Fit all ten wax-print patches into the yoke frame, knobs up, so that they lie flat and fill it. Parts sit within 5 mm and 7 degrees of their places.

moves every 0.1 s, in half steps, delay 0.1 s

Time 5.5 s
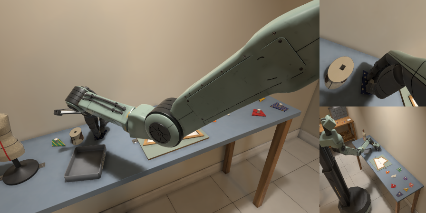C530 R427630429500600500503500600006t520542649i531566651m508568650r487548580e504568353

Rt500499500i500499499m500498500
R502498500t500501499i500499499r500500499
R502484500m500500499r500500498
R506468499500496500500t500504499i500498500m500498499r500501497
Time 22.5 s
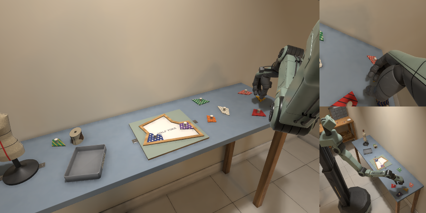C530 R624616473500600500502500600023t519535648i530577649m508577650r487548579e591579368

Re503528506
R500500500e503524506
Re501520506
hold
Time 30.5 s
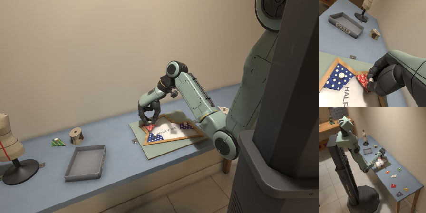C530 R486625438501600500400501508004t520545649i531571650m508564650r487548577e555603373

R502506502500510502500
R502508500500508500500
R500508500
R496508500t500501500i500499500
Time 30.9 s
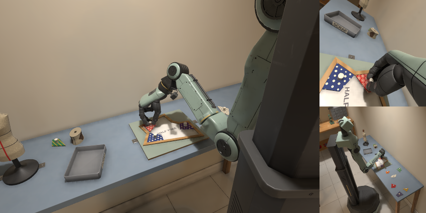C530 R486626438500600500401500513004t520545649i531571650m508564650r487548577e556604372

Rt500499500i500501500m500501500
R498504500
Rt500499500i500501500m500502500
Rt500498500i500502500
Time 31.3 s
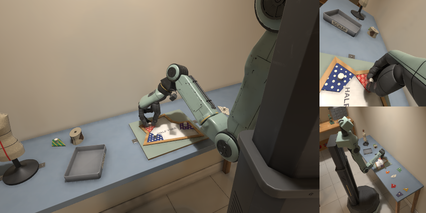C530 R486628439500600500401500513005t520544649i531572650m508565650r487548577e556604371

Rt500496500i500504500m500504500
R498498500t500492500i500506500m500508500r500500501
R500496500t500492500m500508500r500500502
Rt500496500i500501500
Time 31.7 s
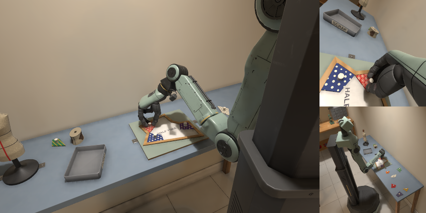C530 R485627438500600500401500513017t520538649i531577650m508571650r487548578e556604372

Rt500500499i500499500
Rt500502500i500497500r500500501
Rt500501500
R500496500t500499500i500500499m500502500
R498482500t500498500i500501500
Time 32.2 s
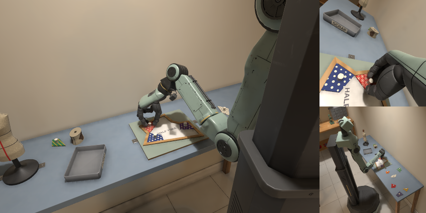C530 R486627439500600500401500513019t520537649i531575650m508575650r487548579e556604372

R494468499
R476460496500498500500
R453460492500494500500
R423470487500492500500
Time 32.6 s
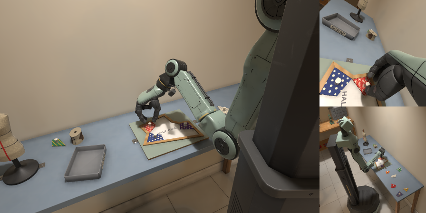C530 R482620438500600500401500512022t519536649i531576650m508577650r487548580e552602376

R399482481500490500500
R388490478500488500500
R385496480500488502500
R383500480500488502500
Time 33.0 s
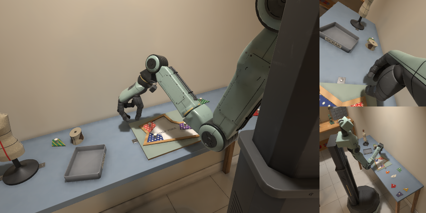C530 R463616434501600500400501505022t519536649i531576650m508577650r487548580e543600381

R384500478500488502500
R384500478500488502500
R383500480500488502500
R383500480502488502500
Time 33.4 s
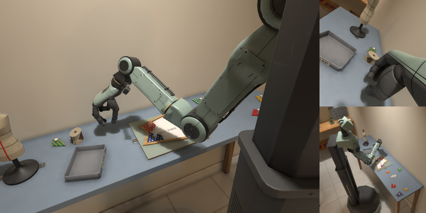C530 R434616429501600499400501494022t519536649i531576650m508577650r487548580e524591388

R383500480502488504500
R385500480500488504500
R391502480500490502500
R401508483502490502500
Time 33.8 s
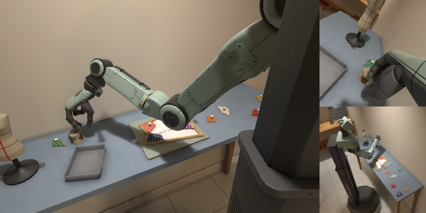C530 R409616424501600499401501485022t519536649i531576650m508577650r487548580e506579391

R413514484502492504500
R425516487500494504500
R437520490500494502500
R452518494502494502500
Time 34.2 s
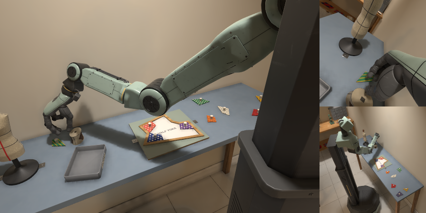C530 R390619421501600499402501479022t520536649i531576650m508577650r487548580e493565393

R468516495
R482510498
hold
R500500500500500502500
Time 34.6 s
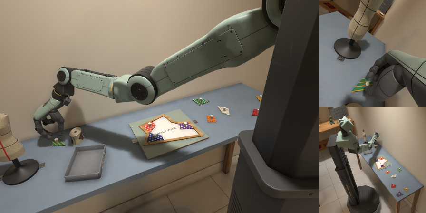C530 R384622420501600500403501477022t520536649i531576650m508577650r487548580e489560393

hold
hold
R502510500
R502522500i500498500
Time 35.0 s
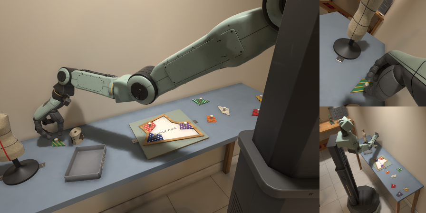C530 R384622419500600500403500477022t520536649i531576650m508577650r487548580e489560393

R502528498t500501500m500499500
R500526500t500502500r500500499
R500522500i500497500m500498500r500500501
R500514500t500504500i500494500m500495500r500500501
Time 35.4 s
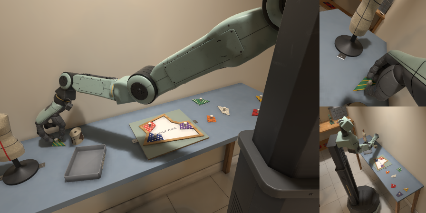C530 R384628419500600500403500477019t520537649i531574650m508576650r487548579e489559394

R500506500t500504500i500493500m500495500
Rt500504500i500493499m500495500
Rt500504500i500493499m500495500r500500499
Rt500504500i500494500m500495500
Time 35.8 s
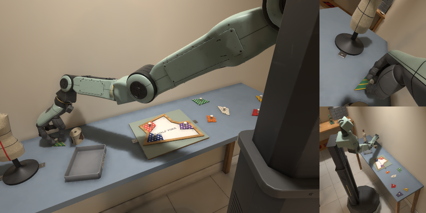C530 R384630419500600500403500477008t520541649i531566650m508570650r487548580e489559394

Rt500504500m500495500
Rt500501499i499499499m500499499
Rt500501499r500500499
R502490500r500500498
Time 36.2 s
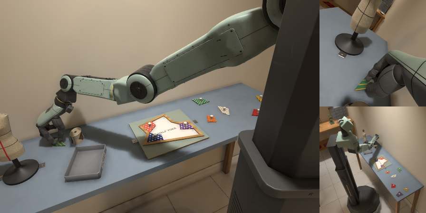C530 R384630419500600500403500477004t520542649i531563650m508567650r487548579e489559394

R504472500500502500500
R512460503500506500500r500500498
R524462502500512500500
R532464503500516500500
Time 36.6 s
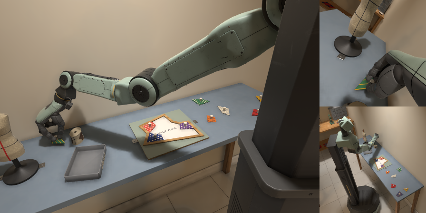C530 R385625420500600500402500479004t520543648i531564650m508568650r487548577e491563393

R538468503500520500500
R548478506500526500500
R560488507500530498500
R566490508500532498500
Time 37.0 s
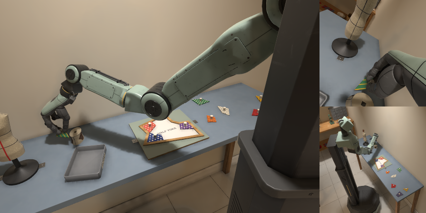C530 R396618421499600500400499498004t520543648i531564650m508568650r487548577e503578388

R574492509498538500500
R583498511498544500500
R577502511500542498500
R566502508500536496500
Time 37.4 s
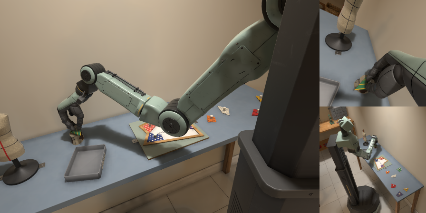C530 R410616423499600500403499523004t520543648i531564650m508568650r487548577e514587383

R548502506500526498500
R532502505500516498500
R516502503500508498500
hold
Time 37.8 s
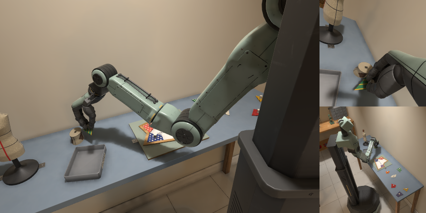C530 R422616424499600500410499544004t520542648i531564650m508568650r487548577e522593379

hold
R500500500
hold
hold
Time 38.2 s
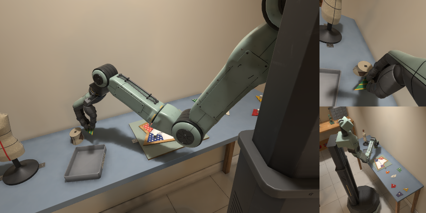C530 R422616424500600500410500544004t520542648i531564650m508568650r487548577e522593379

hold
R500502500e502492498
Re504486496
Re506484497
Re506484497
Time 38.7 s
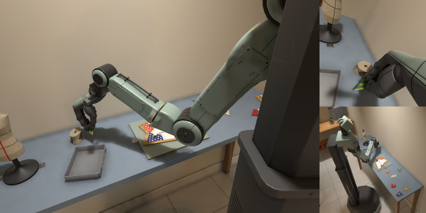C530 R422617424500600500410500544004t520542648i531564650m508568650r487548577e522590378

Re506480497
Re508476495
Re508474495
Re508472495
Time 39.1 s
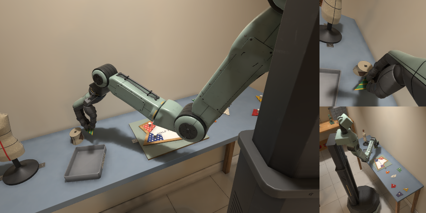C530 R422616424500600500410500544004t520542648i531564650m508568650r487548577e524585377

Re508470495
Re508466495
Re508464495
Re508464495
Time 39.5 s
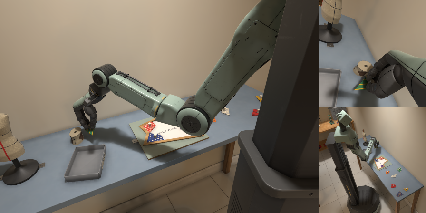C530 R422617424500600500410500544004t520542648i531564650m508568650r487548577e525580377

Re506464497
Re506464497
Re506464497
Re504464496
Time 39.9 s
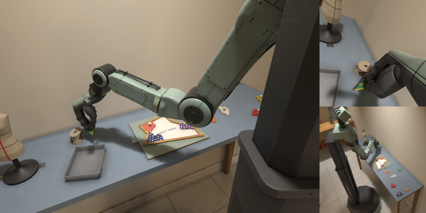C530 R422617424500600500410500544004t520542648i531564650m508568650r487548577e527569376

Re504462498
Re504460498
Re502460498
Re502460498
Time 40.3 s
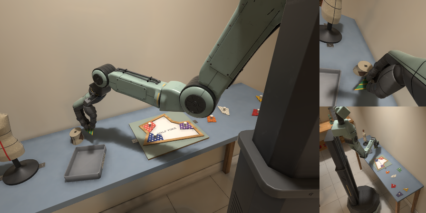C530 R422617424500600500410500544004t520542648i531564650m508568650r487548577e527561376

Re500460500
Re500460500
Re498460500
Re498458502
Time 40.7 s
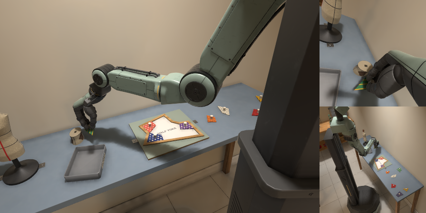C530 R422617424500600500410500544004t520542648i531564650m508568650r487548577e527552376

Re496458502
Re496466502
Re498474502
R500498500e498480500
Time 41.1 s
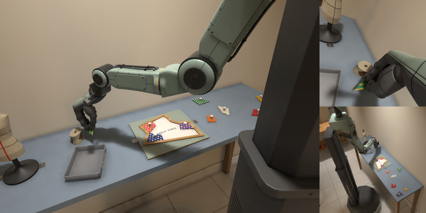C530 R422617424500600500410500544004t520542648i531564650m508568650r487548577e526544376

R500496500e498482500
Re498486500
hold
hold
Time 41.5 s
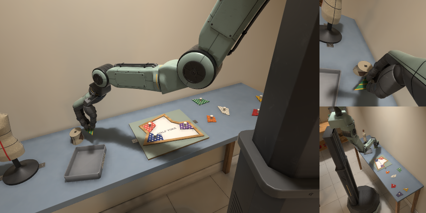C530 R422617424500600500410500544004t520542648i531564650m508568650r487548577e526541376

hold
R502498500500502500500
R516498499500510500500
R532500499500520500500
R552500499500532500500
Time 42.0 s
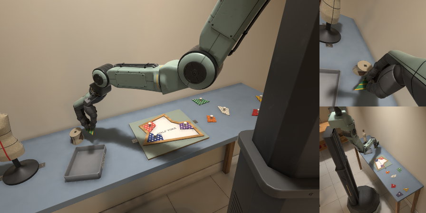C530 R424616424500600500413500549004t520542648i531564650m508568650r487548577e529543374

R568498498500544500500
R582500499500554500500
R588500500500558498500
R595500498500562498500
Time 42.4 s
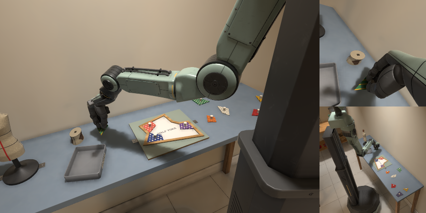C530 R440616424499600500435500576004t520542648i531564650m508568650r487548577e542548367

R600500499500566498500
R606500499500568498500
R606500499500570498500
R604502499500570498500
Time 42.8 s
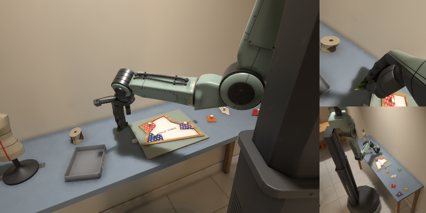C530 R462616424499600500479500598004t520542648i531564650m508568650r487548577e553550361

R604500499500568496500
R604500499500568496500
R606502499500570498500
R606502499498570498500
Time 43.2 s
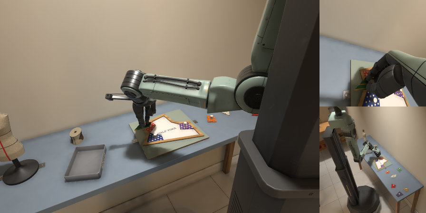C530 R485616424499600500531500595004t520542648i531564650m508568650r487548577e560551358

R606500499498570496500
R604500499498568496500
R604502499498568498500
R597506499498564498500
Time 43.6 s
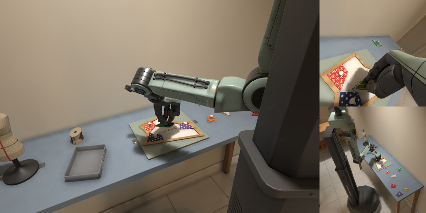C530 R509616424499600500574501567004t520542648i531564650m508568650r487548577e564551357

R586512500500558496500
R570522500500546498500
R552530499498534498500
R532532499498522498500
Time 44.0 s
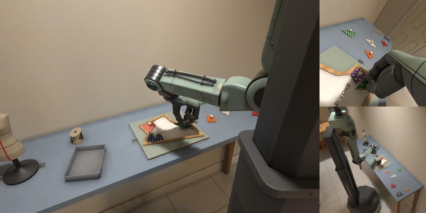C530 R526620424499600501594501533004t520542648i531564650m508568650r487548577e565551356

R514526501500510498500
R504516500
hold
R500502500
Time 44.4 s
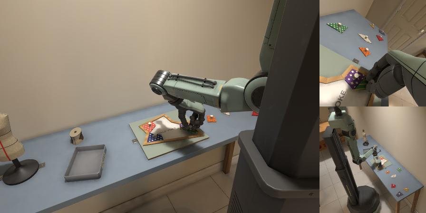C530 R529625424500600500597500526004t520542648i531564650m508568650r487548577e564551357

R500500500
hold
R500502500
R500506502500496500500
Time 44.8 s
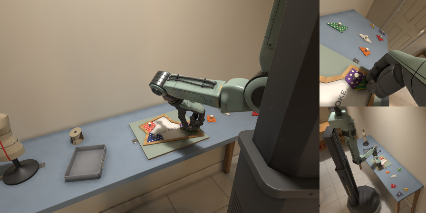C530 R529625424500600500597500526004t520542648i531564650m508568650r487548577e564551357

R500510502
R500510500t499502500
R502508500t500501500
R506504503t501500500i500501500m500501500
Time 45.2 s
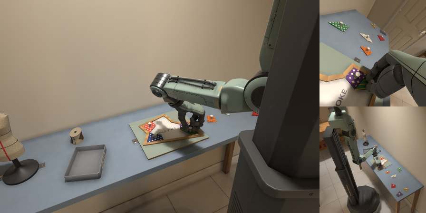C530 R529627424500600500596500528004t519543649i531564650m508568650r487548577e564551357

R506504503t500499500
Rt500499500i500501500m500501500
Rt500498500i500501500m500501500
Rt500497500i500503500m500502500
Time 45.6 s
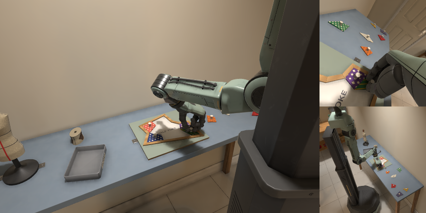C530 R530628425500600500596500528007t520542649i531565650m508569650r487548577e564551357

Rt500494500i500507500m500505500r500500501
R500496500t500493500i500509500r500500502
Rt500496500r500500502
Rt500501500r500500502
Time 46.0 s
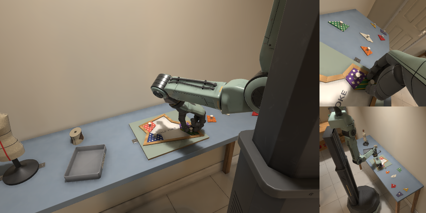C530 R530627425500600500596500528019t519535649i531573650m508574650r487548578e564551356

hold
hold
R502482500t500499500i500502500m500502500
R506462503500496500500
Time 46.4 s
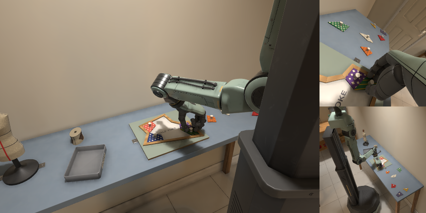C530 R530626425500600500596500528019t520537649i531575650m508575650r487548579e565551356

R523456516500486500500m500502500
R545460532498476500500
R566472548500472500500
R579486557500474500500
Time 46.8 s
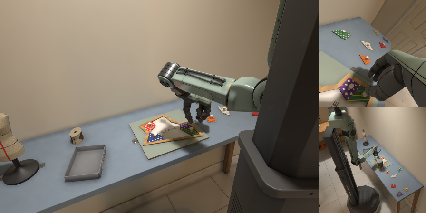C530 R537618430500600499592501540022t519536649i531577650m508577650r487548579e568551353

R587494562502480498500
R589498562502490498500
R591500558
R595500559502502498500
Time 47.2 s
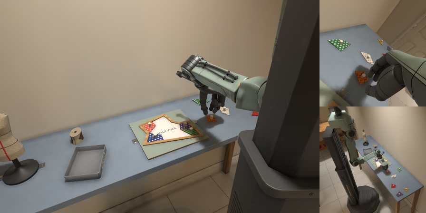C530 R556616443499600498586501551022t519536649i531577650m508577650r487548579e570551348

R599500561504504498500
R605500564504506498500
R609502566502508498500
R610500568502510498500
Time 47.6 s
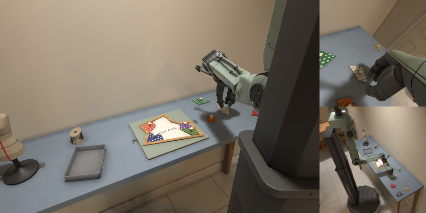C530 R581616459499600499588501547022t519536649i531577650m508577650r487548579e565551356

R610500568502508498500
R611500566500506496500
R611500566500506496500
R610500568502506498500
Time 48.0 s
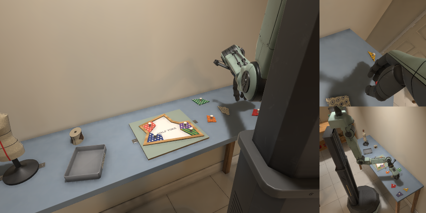C530 R605616473499600499590501543022t519536649i531577650m508577650r487548579e568550372

R608502568
R603508563502504498500
R595514559
R578518549
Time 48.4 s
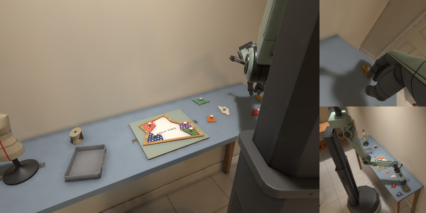C530 R625618485499600499591501541022t519536649i531577650m508577650r487548579e574546386

R559520539
R542518528
R525512516
R511506507
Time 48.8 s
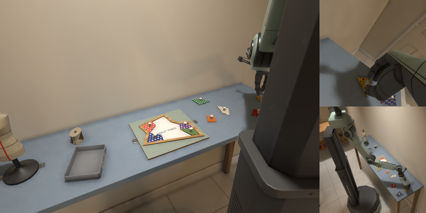C530 R638622493500600499591501540022t519536649i531577650m508577650r487548579e582539400

hold
hold
hold
R500512502
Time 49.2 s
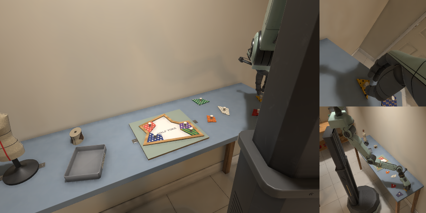C530 R638622494500600500592500540022t519536649i531577650m508577650r487548579e583539401

R500524502t500502500i500499500m500498500
R500528502i499500500m500499500
R498526500r500500499
R498518500t500502500i500498500m500497500r500500501
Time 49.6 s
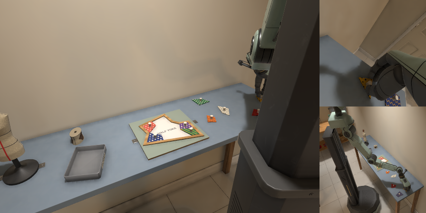C530 R638628494500600500592500540020t520537649i530576650m508576650r487548579e583537403

R500510500t500505500i501496500m500495500r500500501
R500504500m500495500
R500502498t500504500i500496500m500495500
Rt500504500i500496500m500495500
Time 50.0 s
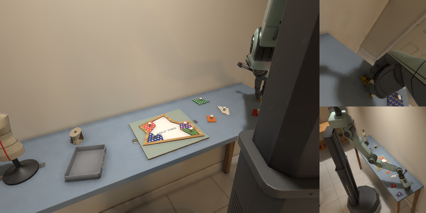C530 R638629494500600500592500540011t520542649i531573650m508571650r487548580e584537404

Rt500504500i500496500m500495500
Rt500504500i500495500m500494500
Rt500501500i499500500m500499500r500500499
R500496500t500501499i499500499r500500498
